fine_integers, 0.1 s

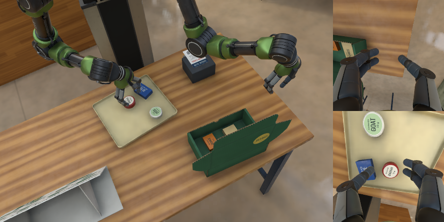R 219 -49 91, 11 6 -99, 50 -87 1, 63, tips 0 -40 145, 12 40 146, -12 40 146. L 440 499 142, 1 -17 -98, -7 98 -17, 42, tips 0 31 146, 12 -29 147, -12 -29 147. Base. Camera 1009 -48 1141, -53 9 -84, 32 94 -10
21905,-4867,9072,-30059,-7992,-1866,6334,0,-4048,14515,1152,4015,14637,-1152,3975,14621,44025,49858,14222,-1111,31254,-2728,4249,0,3054,14575,1151,-2919,14671,-1151,-2891,14655,0,0,0

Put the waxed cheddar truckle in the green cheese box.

19048,-7214,8754,-29779,-8668,-1729,6328,0,-4050,14515,1152,3980,14659,-1152,4010,14624,44046,49855,14216,-1111,31250,-2721,4226,0,3050,14579,1151,-2859,14644,-1152,-2924,14662,-1,-13,-1
